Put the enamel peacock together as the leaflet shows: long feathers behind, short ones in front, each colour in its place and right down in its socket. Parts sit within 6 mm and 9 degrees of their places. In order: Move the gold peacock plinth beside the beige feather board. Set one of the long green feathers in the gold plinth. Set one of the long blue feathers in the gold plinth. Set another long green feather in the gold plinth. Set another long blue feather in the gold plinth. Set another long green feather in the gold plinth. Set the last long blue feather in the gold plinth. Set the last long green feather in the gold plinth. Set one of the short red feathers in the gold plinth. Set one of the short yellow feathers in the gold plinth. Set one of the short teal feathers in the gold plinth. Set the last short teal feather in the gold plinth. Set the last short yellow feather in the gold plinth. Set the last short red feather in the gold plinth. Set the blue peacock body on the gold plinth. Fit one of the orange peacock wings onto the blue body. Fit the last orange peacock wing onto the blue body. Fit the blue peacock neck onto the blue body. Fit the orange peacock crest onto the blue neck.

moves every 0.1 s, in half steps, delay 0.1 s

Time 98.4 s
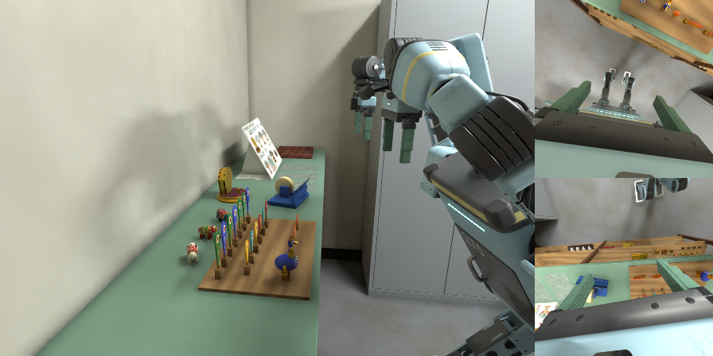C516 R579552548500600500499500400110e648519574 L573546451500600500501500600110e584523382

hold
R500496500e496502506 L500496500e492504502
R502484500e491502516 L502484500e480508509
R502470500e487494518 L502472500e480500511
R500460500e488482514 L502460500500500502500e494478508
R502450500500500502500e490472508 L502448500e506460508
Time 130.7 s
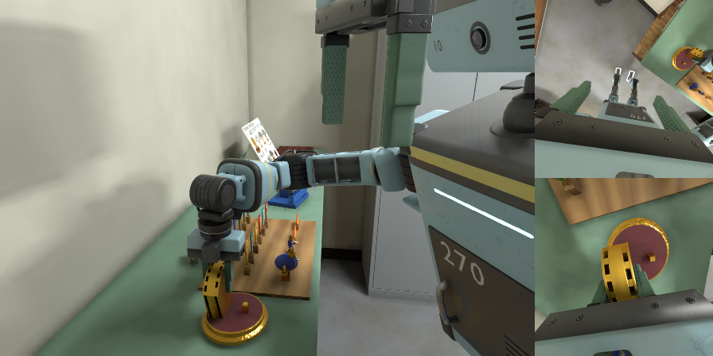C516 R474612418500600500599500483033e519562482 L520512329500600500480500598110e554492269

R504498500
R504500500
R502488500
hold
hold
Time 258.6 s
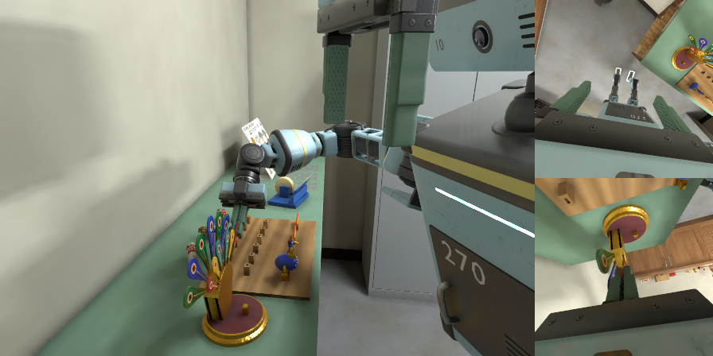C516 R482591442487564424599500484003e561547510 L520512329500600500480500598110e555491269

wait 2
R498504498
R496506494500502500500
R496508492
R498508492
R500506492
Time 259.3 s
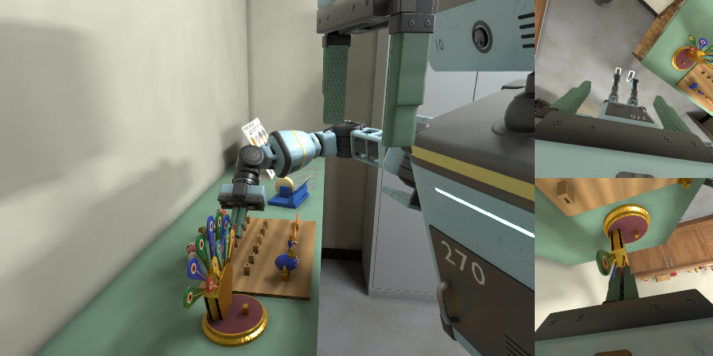C516 R481592441487564425599500483003e560546510 L520512329500600500480500598110e555491269

R500506492
R498508492
R498508492
R498508494
R498508494
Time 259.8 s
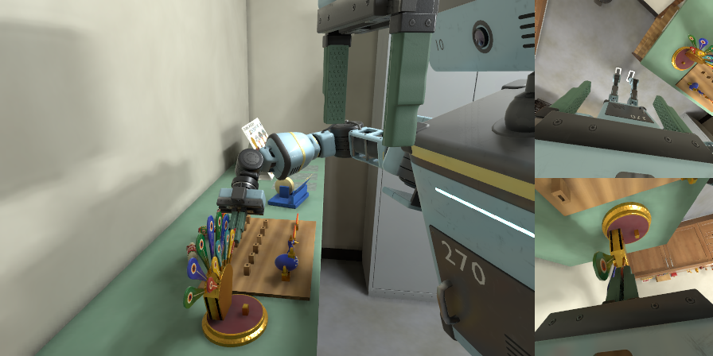C516 R481594439487564424599500483003e559546510 L520512329500600500480500598110e555491269

R498508492
R498508492
R498508494
R498508494
R498508492
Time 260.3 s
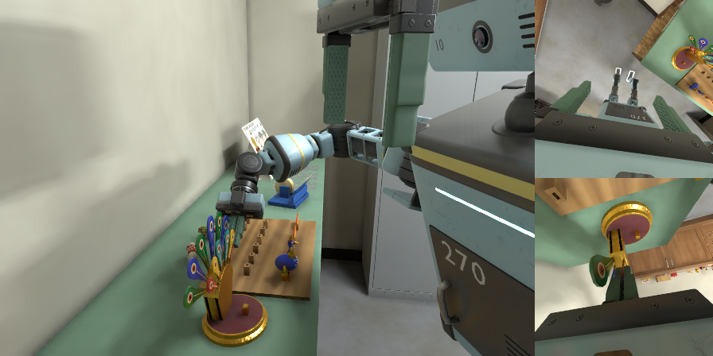C516 R480595437487564424599500483003e557546509 L520512329500600500480500598110e555491269

R498508492
R500500500
hold
hold
hold
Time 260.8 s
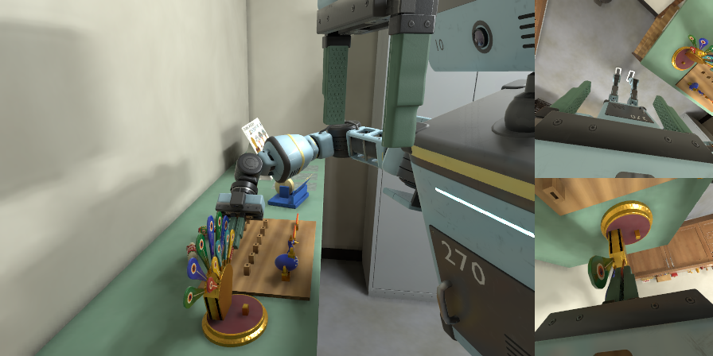C516 R480596436487564424599500483003e557546509 L520512329500600500480500598110e555491269

hold
hold
R500502500500500500510
R500502502502500500507
hold
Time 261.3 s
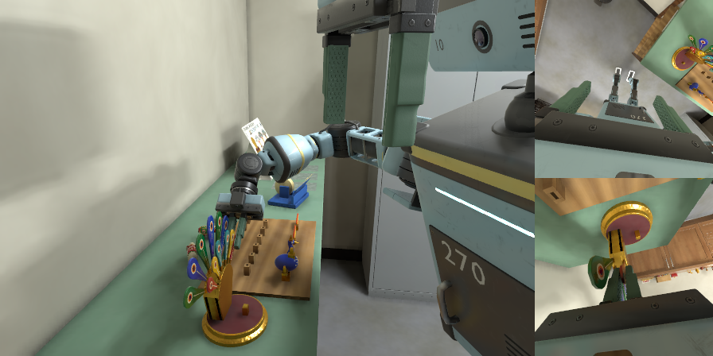C516 R480596436487564424599500483011e557546509 L520512329500600500480500598110e555491269

R500498500500500500500
hold
hold
R502488514
R507474532
R524458547
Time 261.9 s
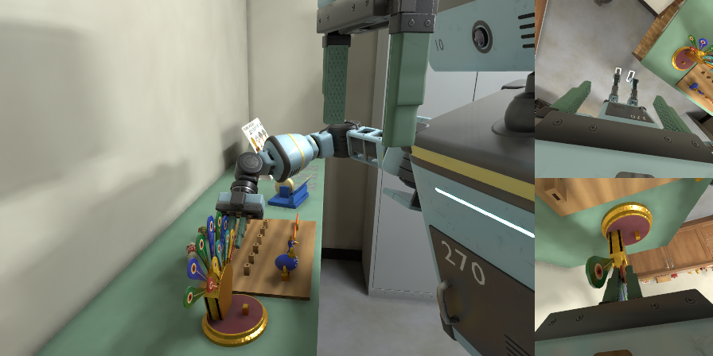C516 R480595437487565425599500483010e558546509 L520512329500600500480500598110e555491269

R540454553502500500522
R551480538514498498500
R559508522526498495500
R556524512534498493500
R552530510536498493500
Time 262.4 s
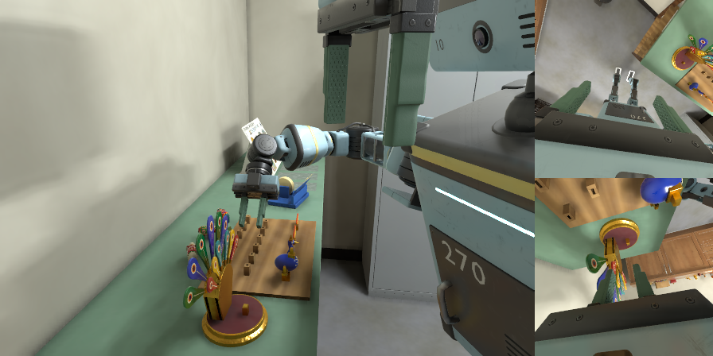C516 R491588448488572432599501484032e571549512 L521512329500600500480500598110e555491269

R550530510536498493500
R550528510534498493500e516508499
R550528512534498493500
R548526512536498493500
R546524511534498495500
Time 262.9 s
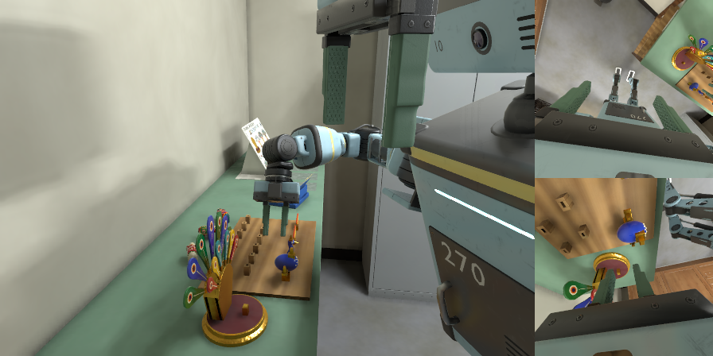C516 R505596452493591459599500485032e577551513 L520512329500600500480500598110e555492269

R544524511532498495500
R536518511526500495500
R524510507516500497500
R512504502508500498500
hold
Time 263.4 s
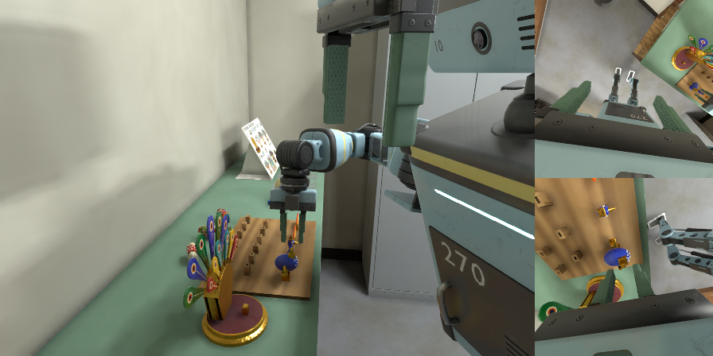C516 R516601455497599484599501486032e578550513 L520512329500600500480500598110e555492269

hold
hold
hold
R494514498
R490528494
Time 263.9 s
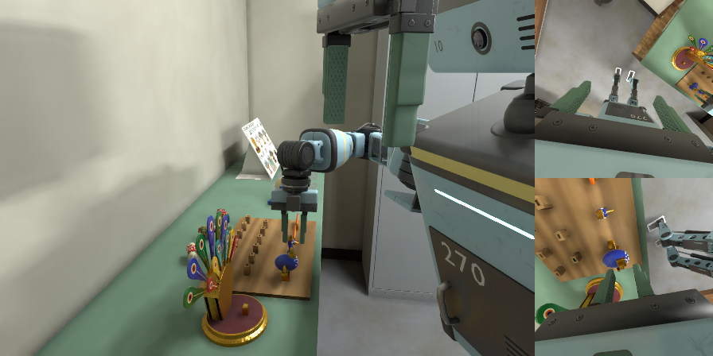C516 R516602454497599485599500486032e577549513 L520512329500600500480500598110e555492269

R494532496
R498530498500502500500
R500518500
hold
hold
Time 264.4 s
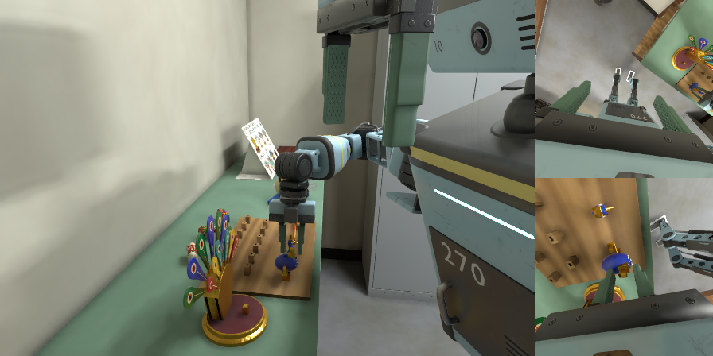C516 R515609454498599485599500485032e575549513 L520512329500600500480500598110e555492269

R500500500500500500468
hold
hold
hold
hold
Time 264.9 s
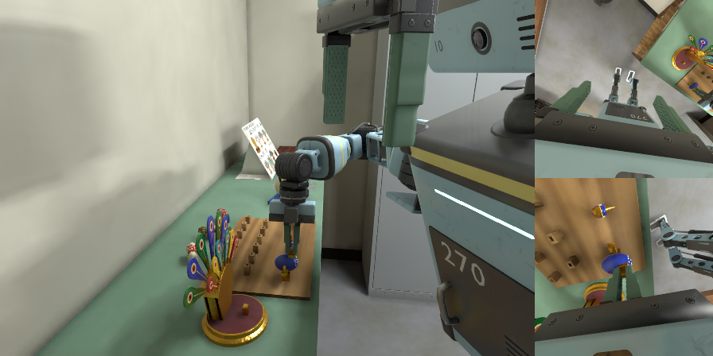C516 R515609454498599485599500485009e575549513 L520512329500600500480500598110e555492269

hold
R500480500
R498458498
R489440484
R481432467
R464450443
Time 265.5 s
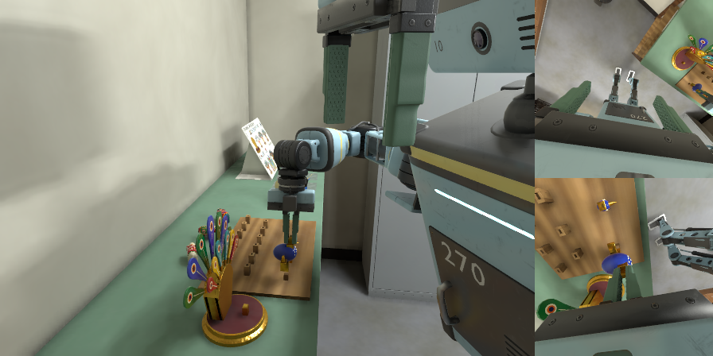C516 R513599451497599485599500485008e573548513 L521512329500600500480500598110e555492269

R451476424
R447490416e391468470
R445490416e395464457
R447488418500502502500e404464453
R451494420
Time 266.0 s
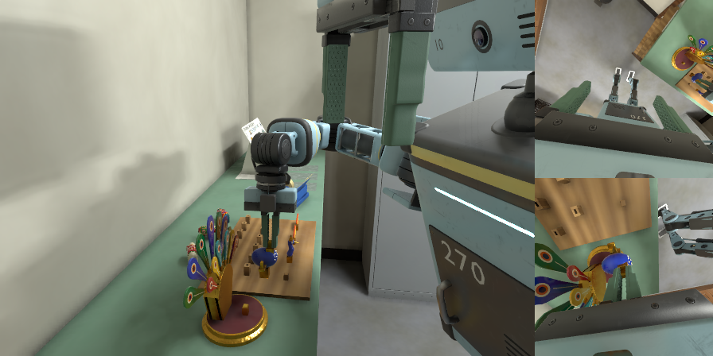C516 R500593430498599485599500485008e547540505 L520512329500600500480500598110e555491269

R456502429
R466512447
R481524471
R494528490
R500518500
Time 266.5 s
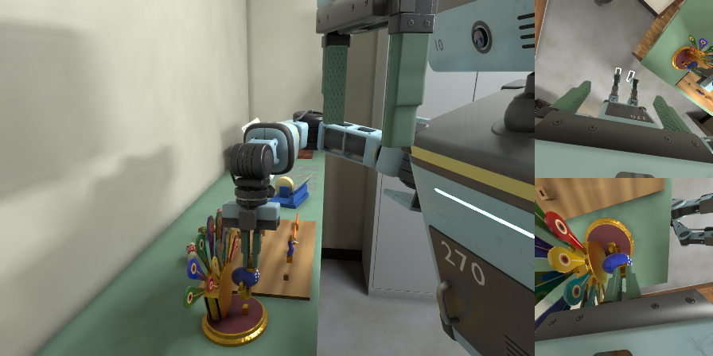C516 R492596416497599485599500484008e529537493 L520512329500600500480500598110e555491269

R500504502
hold
R500500500
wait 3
R500500500
R500502498
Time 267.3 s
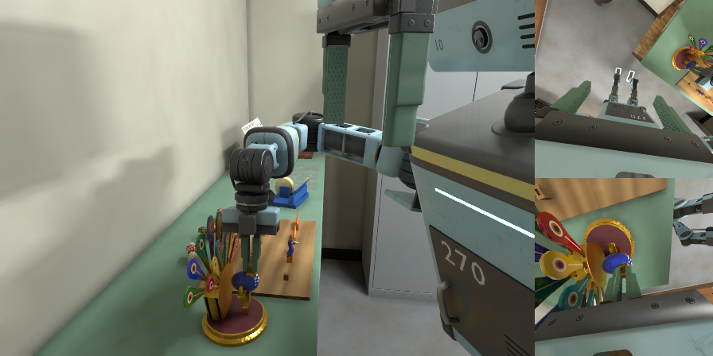C516 R491598416497599485599500484008e529538493 L520512329500600500480500598110e555491269

R500506498
R500506498498502502500
R500506498
R500508498
R500508500
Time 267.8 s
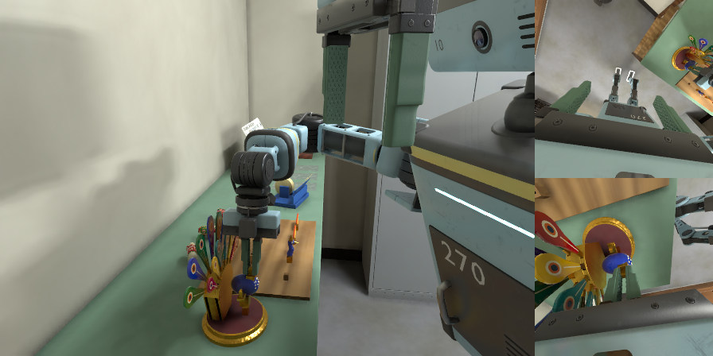C516 R491600415496599484599501483008e529538493 L520512329500600500480500598110e555491269

R500512500
R500516500
R502498500
hold
hold
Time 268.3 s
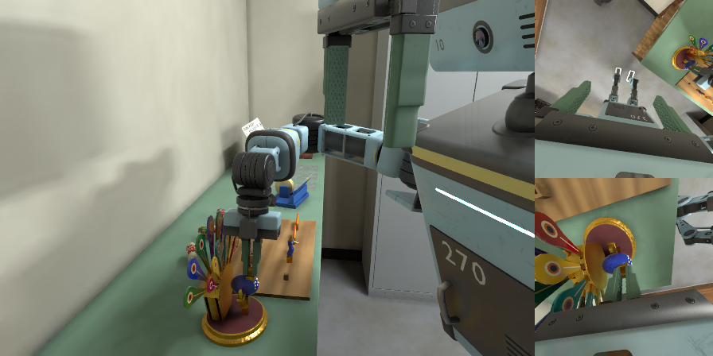C516 R491600415496599484599502483008e529539493 L520512329500600500480500598110e555492269

R502500500500500500500
hold
hold
hold
R500498500500500498500
R500494500
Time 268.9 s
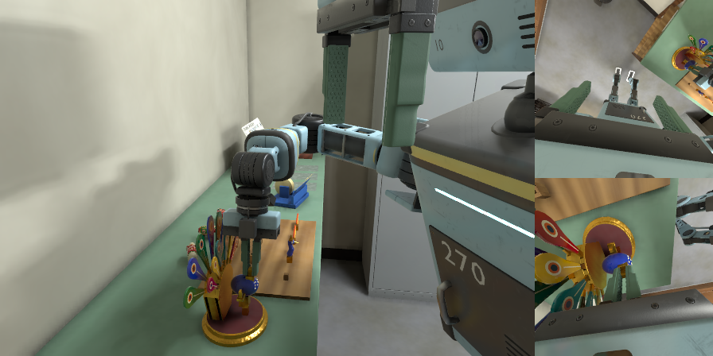C516 R491600415496599484599502483008e529539493 L520512329500600500480500598110e555491269

R500492498
R502494498498500500500
R504500498498498498500
R502506500
R500510500
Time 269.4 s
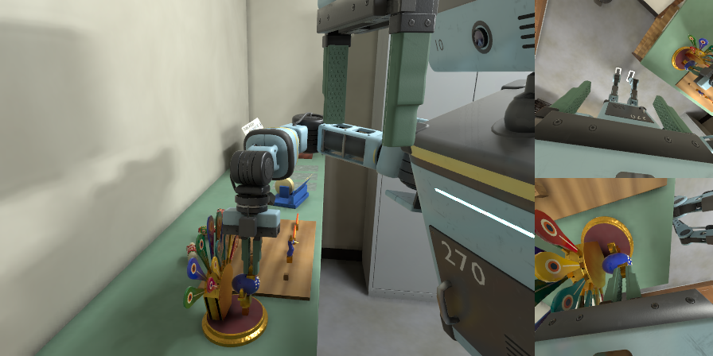C516 R492599415498599483599500484008e529538493 L520512329500600500480500598110e555491269

R500510500
R502514500
R500500500500500500500
R502498500498500496500
R500498500498500496500
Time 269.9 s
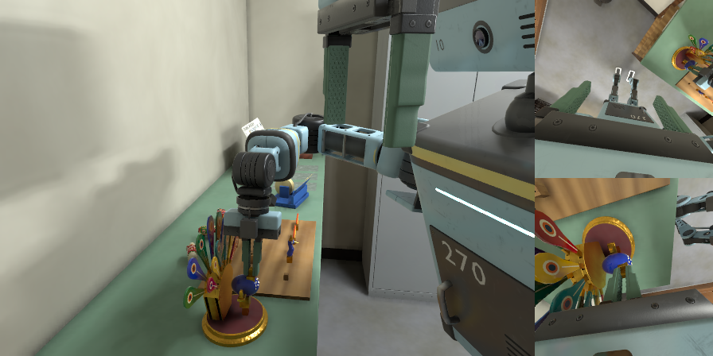C516 R492600415496599484599502484008e529539493 L520512329500600500480500598110e555492269

hold
hold
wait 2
R502504500500500498500
R502508500
R502512500
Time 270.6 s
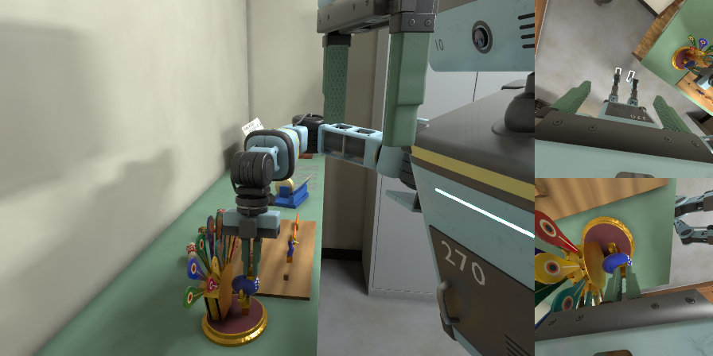C516 R492600415497599484599501484008e529539493 L521512329500600500480500598110e555491269

R502516500
R502518500
R502498500498500496500
hold
hold
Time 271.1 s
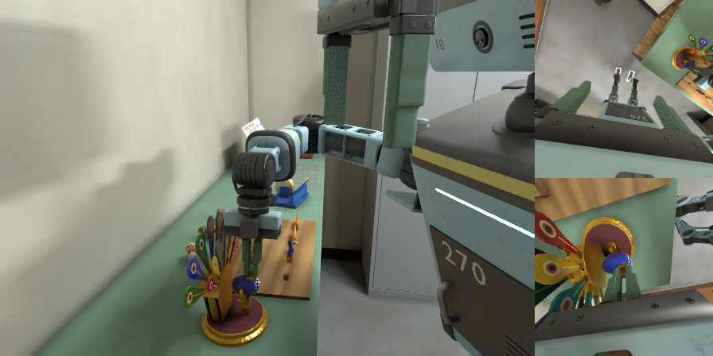C516 R492600415496599484599501484008e529539494 L520512329500600500480500598110e555492269

hold
hold
hold
R500502500500500498500
R502506500
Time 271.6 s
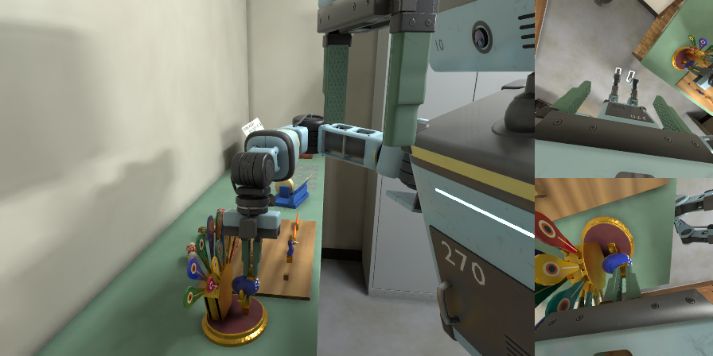C516 R492600415497598483599500483008e529539494 L520512329500600500480500598110e555491269

R502510500
R502510500
R502512498
R502512498
R502510500
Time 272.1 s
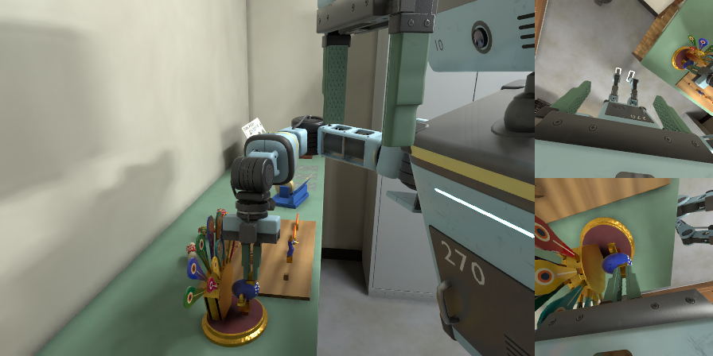C516 R492603415497599483599500483008e529540493 L520512329500600500480500598110e555491269

R502510500
R502510500
R502510498
R502510498
R502510498
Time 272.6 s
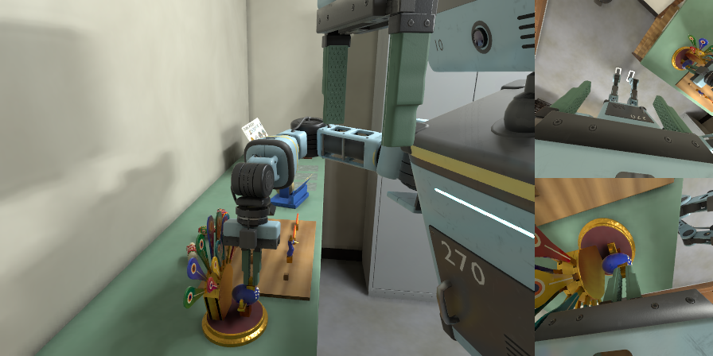C516 R492606415497599483599500483008e529541493 L520512329500600500480500598110e555491269

R502512500
hold
R500500500500500500500
hold
hold
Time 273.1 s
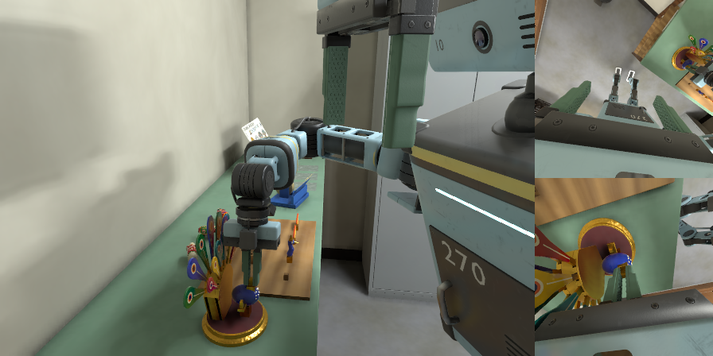C516 R492606415497599484599501483008e528541493 L520512329500600500480500598110e555492269

hold
hold
hold
R500500500500500498524
R502500500
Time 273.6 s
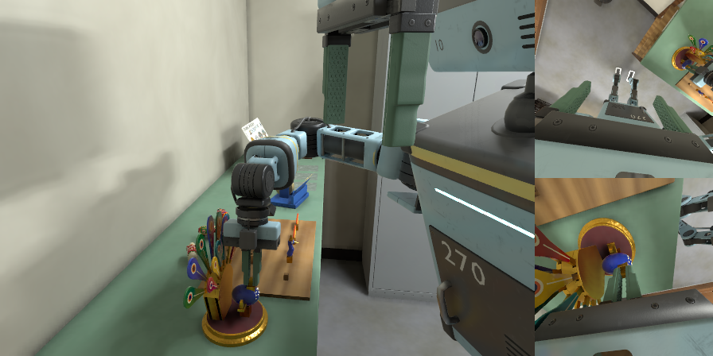C516 R492606415497599484599500483009e528541493 L520512329500600500480500598110e555491269

hold
hold
hold
hold
R500478506498502500500
R505458518498508498494
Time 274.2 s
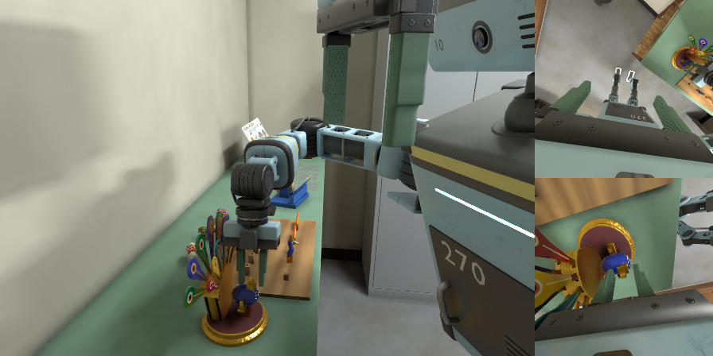C516 R492605415498599483599500483032e528541493 L520512329500600500480500598110e555491269

R512464550498534492500
R519482579497562484500
R521500595497576482500
R523512599497584480500
R525518599497586480500
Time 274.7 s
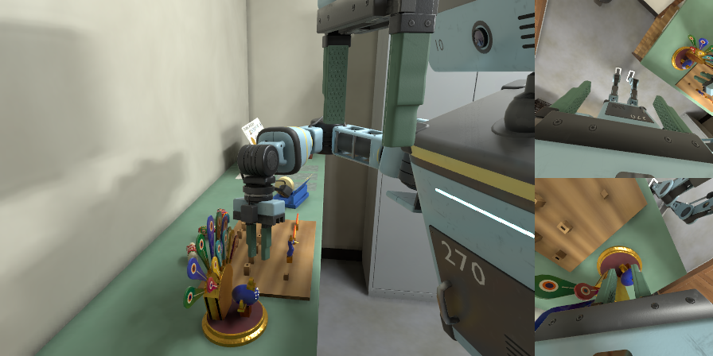C516 R496600434500598482578489439026e543542503 L520512329500600500480500598110e555491269

R523518597497584480500
R525520597497584480500
R525520599497584480500
R525518599497584480500e581516515
R527518597497582480500e574518510 Le498504500
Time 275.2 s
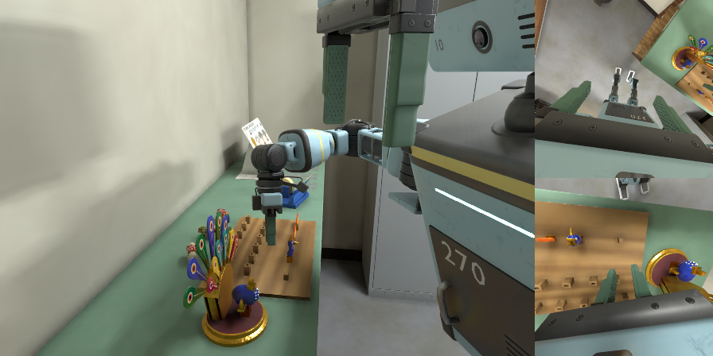C516 R502605461501598478506478403026e567546512 L520512329500600500480500598110e555491269

R529518595497584480500e570516506
R527516595497584482500e564508502
R531522597497584480500e562504500
R531520597497584480500e554502498
R531518595497584480500e546504497
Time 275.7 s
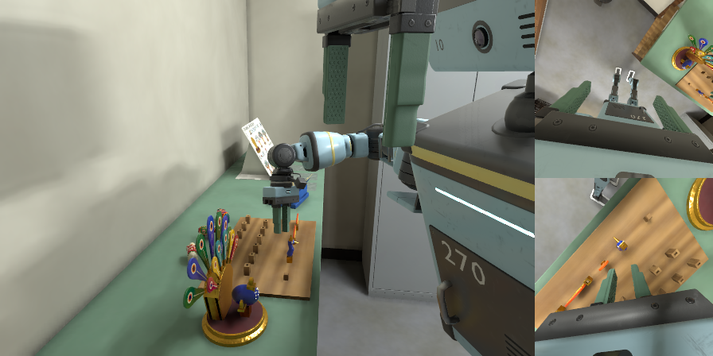C516 R510610488500597474430481431026e586550513 L520512329500600500480500598110e555492269

R531518595497582480500e540506495
R533520593497582482500 Le500502500
R531514589497578484500e524498497
R524512571498562486500e518500497
R518514547500542488500
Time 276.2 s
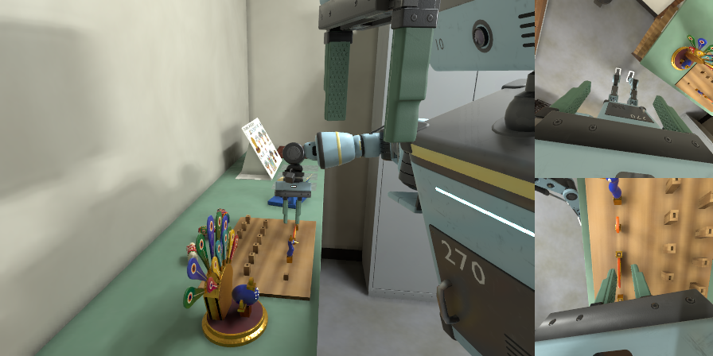C516 R519614513496596472400496500026e596550512 L521512329500600500480500598110e555491269

R507504524500520494500
hold
hold
hold
hold
R504516500
